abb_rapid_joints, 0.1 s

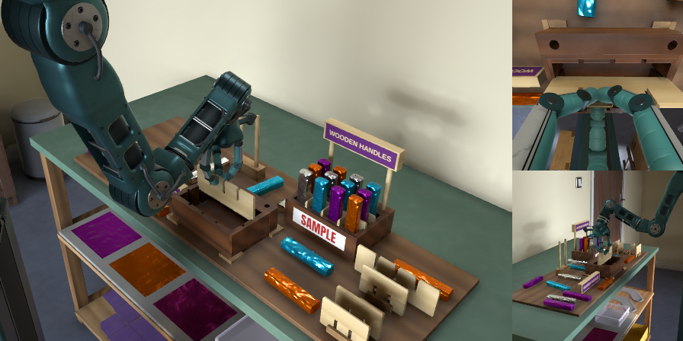R joints -37 13 106 30 -96 137, 348 272 133, -6 -6 -100, 1 -100 6, 2, tips 0 -7 151, 6 3 152, -12 7 153. Torso joints 766. Base. Camera 141 -757 834, 23 81 -55, 97 -26 2
MoveAbsJ [-37.4,12.6,105.5,30.4,-95.7,137.3], vmax, fine, tool0;
g_MoveTo 2.1;
Set_thumb [0.0,-7.2,151.2];
Set_index [6.0,3.5,151.5];
Set_middle [-11.9,6.9,153.4];
Set_torso [765.6];
Set_base [0.0,0.0,0.0];

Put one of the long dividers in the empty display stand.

MoveAbsJ [-36.7,11.9,105.0,31.4,-94.5,136.1], vmax, fine, tool0;
g_MoveTo 0.5;
Set_thumb [0.0,2.5,145.8];
Set_index [-8.6,-4.7,141.6];
Set_middle [7.7,-3.9,141.6];
Set_base [0.1,0.0,0.0];
